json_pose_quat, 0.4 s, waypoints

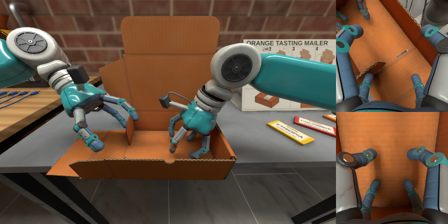R 379 -40 805, 1 34 -94, 70 -68 -24, 64, tips 0 -39 123, 38 0 123, 0 38 123, -38 0 123. L 359 124 864, -30 -62 -73, -93 1 37, 106, tips 0 61 123, 60 0 123, 0 -59 123, -61 0 123. Base. Head 0 33. Camera 165 -1 1045, 84 0 -54, 0 -100 0
{"right": {"position": [0.379, -0.040, 0.805], "rotation": [0.158, -0.912, -0.371, -0.070], "gripper": 0.064, "thumb": [0.000, -0.039, 0.123], "index": [0.038, 0.000, 0.123], "middle": [0.000, 0.038, 0.123], "ring": [-0.038, 0.000, 0.123]}, "left": {"position": [0.359, 0.124, 0.864], "rotation": [0.355, 0.698, -0.615, 0.098], "gripper": 0.106, "thumb": [0.000, 0.061, 0.123], "index": [0.060, 0.000, 0.123], "middle": [0.000, -0.059, 0.123], "ring": [-0.061, 0.000, 0.123]}, "base": [0.000, 0.000, 0.000], "head": [0.001, 0.574]}

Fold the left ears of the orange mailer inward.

{"right": {"position": [0.378, -0.040, 0.796], "rotation": [0.161, -0.912, -0.370, -0.069], "gripper": 0.066, "middle": [0.000, 0.040, 0.124], "ring": [-0.044, 0.000, 0.125]}, "left": {"position": [0.343, 0.176, 0.860], "rotation": [0.282, 0.645, -0.686, 0.184], "gripper": 0.107, "middle": [0.000, -0.059, 0.124]}, "head": [-0.001, 0.574]}
